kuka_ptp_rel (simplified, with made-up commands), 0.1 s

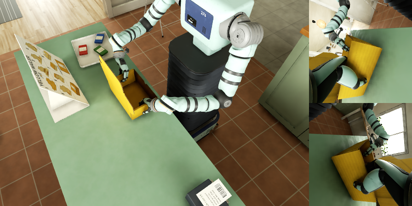R joints 21 28 -16 102 86 -78 -51, 476 -130 866, 44 14 -89, -2 99 15, 14, tips 13 30 103, 17 56 105, 3 56 105. L joints 22 18 -13 96 81 -85 -57, 487 106 845, 45 -12 -89, 9 99 -9, 5, tips 12 -32 103, 18 -50 105, 4 -51 105. Torso joints 285. Base. Camera 763 625 1775, -31 -47 -83, -82 57 -1

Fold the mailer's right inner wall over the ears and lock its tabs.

R: PTP_REL {A1 -0.04, A2 0.06, A3 0.40, A4 -0.76, A5 1.97, A6 0.13, A7 -1.48}
R: GRIP(0.6)
R: SET_thumb({thumb_x -0.2, thumb_y 1.6, thumb_z -1.2})
R: SET_index({index_x -0.1, index_y -2.0, index_z -1.1})
L: GRIP(0.4)
